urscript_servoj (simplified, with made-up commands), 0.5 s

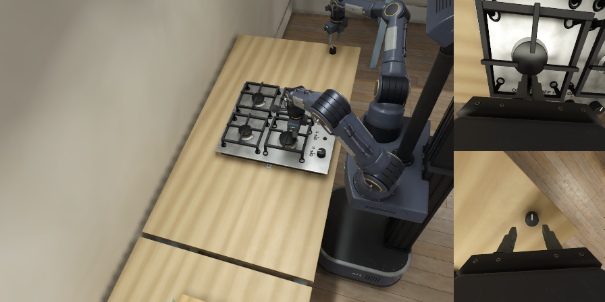R joints 82 48 55 59 127 -76 -173, 349 -694 904, 2 -1 -100, -68 -73 -1, 52. L joints -24 40 12 102 -30 54 55, 401 -6 934, -1 -1 -100, -1 -100 1, 8. Torso joints 520. Base. Camera 220 990 2180, 28 -54 -80, -94 -32 -12
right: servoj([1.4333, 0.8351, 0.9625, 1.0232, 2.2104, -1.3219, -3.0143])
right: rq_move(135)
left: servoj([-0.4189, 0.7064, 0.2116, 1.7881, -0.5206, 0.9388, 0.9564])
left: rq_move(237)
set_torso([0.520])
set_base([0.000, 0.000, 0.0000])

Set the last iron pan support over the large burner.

right: servoj([1.4107, 0.8876, 0.9536, 0.9593, 2.1816, -1.3434, -3.0029])
left: servoj([-0.4232, 0.6982, 0.2116, 1.7913, -0.5231, 0.9394, 0.9605])
left: rq_move(254)
set_base([0.000, 0.000, 0.0001])
